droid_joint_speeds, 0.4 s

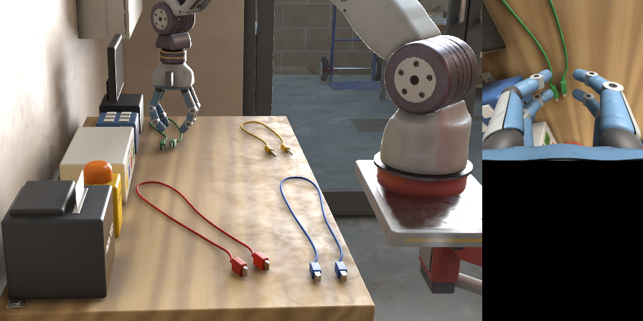R joints 41 47 86 0 47 148, 770 -423 50, 0 0 -100, -99 16 0, 32, tips 19 -24 146, 18 24 147, -18 24 146, -18 -24 146. Torso joints 387. Base. Camera 651 1255 536, -2 -95 -32, -100 2 1

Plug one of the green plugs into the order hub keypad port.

[-0.01, 0.02, 0.02, -0.03, -0.04, -0.05, 0.85, 0.000, 0.018, 0.000, 0.000, -0.015, 0.000, 0.000, -0.013, 0.000, 0.000, 0.016, 0.000, 0.000, 0.000, 0.000, 0.000]
